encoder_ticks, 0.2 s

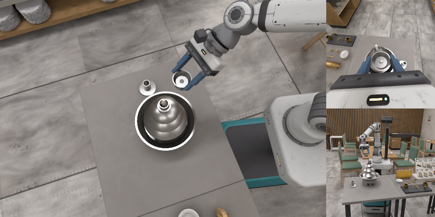R joints 32 -1 120 57 46 87, 523 -131 377, 67 30 -68, 42 -91 1, 55. Torso joints 489. Camera 590 171 999, 0 -33 -95, -99 11 -4
2413,2038,3419,2696,2576,3038,55,489

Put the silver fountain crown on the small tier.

2342,2053,3364,2666,2548,3132,48,489
